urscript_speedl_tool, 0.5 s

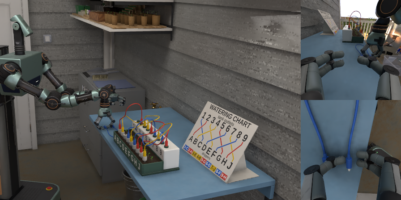R -266 843 2194, 0 100 0, -87 0 -49, 22, tips 0 -20 129, 12 19 130, -12 19 130. L -201 732 2376, 34 14 -93, -94 0 -34, 28, tips 0 23 130, 12 -22 130, -12 -22 131. Base. Camera 842, 1 28 96, 100 -2 0

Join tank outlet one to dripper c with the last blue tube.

speedl(in_tool([0.000, 0.000, 0.000, 0.00, 0.00, 0.00]), a=5) # right
rq_move(231) # right
set_thumb([0.000, 0.010, -0.001]) # right
set_index([0.000, -0.010, 0.000]) # right
set_middle([0.000, -0.011, 0.000]) # right
speedl(in_tool([0.000, 0.000, 0.000, 0.00, 0.00, 0.00]), a=5) # left
rq_move(198) # left
set_thumb([0.000, 0.000, 0.000]) # left
set_index([0.000, 0.000, 0.000]) # left
set_middle([0.000, 0.000, 0.000]) # left
set_base([0.000, 0.000, 0.000])
